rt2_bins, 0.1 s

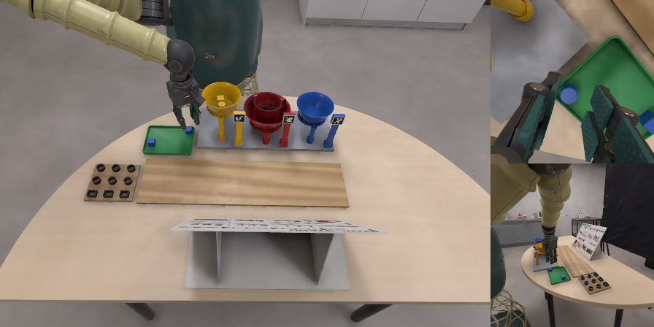R 484 -54 87, 0 0 -100, 49 -87 0, 33. Camera 1191 102 827, -58 3 -81, 0 100 4

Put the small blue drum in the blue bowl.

0 128 128 121 128 128 128 180
